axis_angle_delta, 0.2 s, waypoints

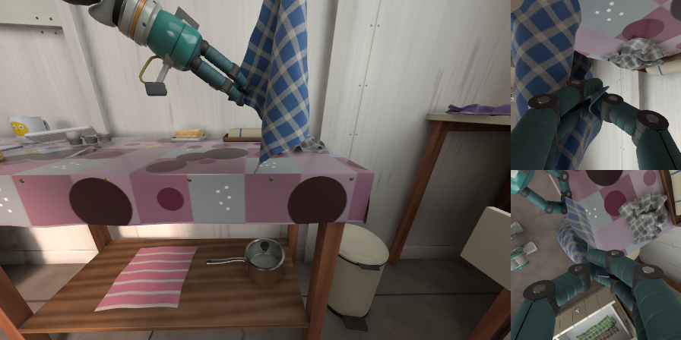R 514 -49 1174, 24 -1 -97, 89 -40 22, 0, tips 0 -3 145, 12 -1 145, -12 5 148. L 531 29 959, 43 -73 -53, 87 49 3, 0, tips 0 2 144, 12 -1 147, -12 -4 146. Base. Head 0 20. Camera 187 0 935, 94 0 -34, 0 -100 0

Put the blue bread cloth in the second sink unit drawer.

right position: 0.0 -0.5 -0.1; rotation: -0.25 0.01 0.97 2.0; gripper: 0.0; thumb: 0.0 3.1 -2.3; index: 0.0 -2.2 -1.4; middle: 0.0 -2.8 -1.8
left position: -0.3 2.1 1.1; rotation: 0.79 0.35 -0.49 7.0; thumb: 0.0 -3.0 -2.2; index: 0.0 2.6 -1.7; middle: 0.0 2.5 -1.5
base: 0.0 0.0 0.0
